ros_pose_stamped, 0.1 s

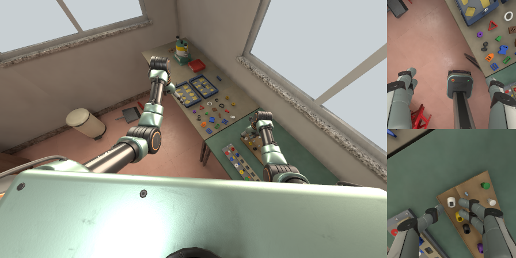R 500 -346 55, 1 -5 -100, 18 -98 5, 27, tips 0 -23 146, 12 21 147, -12 21 147. L 599 165 261, 0 0 -100, 0 -100 0, 126, tips 0 75 145, 12 -74 147, -12 -74 147. Base. Camera 119 2 852, 47 2 -88, 5 -100 0
right_pose: {position: {x: 0.5000, y: -0.3458, z: 0.0549}, orientation: {x: 0.995, y: 0.092, z: 0.003, w: 0.024}}
right_gripper: {position: 0.0269}
right_thumb: {thumb_x: 0.0000, thumb_y: -0.0227, thumb_z: 0.1456}
right_index: {index_x: 0.0115, index_y: 0.0215, index_z: 0.1470}
right_middle: {middle_x: -0.0115, middle_y: 0.0212, middle_z: 0.1465}
left_pose: {position: {x: 0.5986, y: 0.1647, z: 0.2614}, orientation: {x: -1.000, y: 0.000, z: 0.001, w: 0.000}}
left_gripper: {position: 0.1261}
left_thumb: {thumb_x: 0.0000, thumb_y: 0.0751, thumb_z: 0.1454}
left_index: {index_x: 0.0115, index_y: -0.0741, index_z: 0.1465}
left_middle: {middle_x: -0.0115, middle_y: -0.0741, middle_z: 0.1465}
base: {forward: 0.0000, left: 0.0000, turn_left: 0.000}

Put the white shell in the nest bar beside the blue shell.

right_pose: {position: {x: 0.5000, y: -0.3473, z: 0.0457}, orientation: {x: 0.995, y: 0.092, z: 0.003, w: 0.024}}
right_thumb: {thumb_x: 0.0000, thumb_y: -0.0228, thumb_z: 0.1455}
right_index: {index_x: 0.0115, index_y: 0.0216, index_z: 0.1469}
right_middle: {middle_x: -0.0115, middle_y: 0.0208, middle_z: 0.1465}
left_pose: {position: {x: 0.5986, y: 0.1648, z: 0.2614}, orientation: {x: -1.000, y: 0.000, z: 0.001, w: 0.000}}
base: {forward: -0.0001, left: -0.0003, turn_left: 0.000}
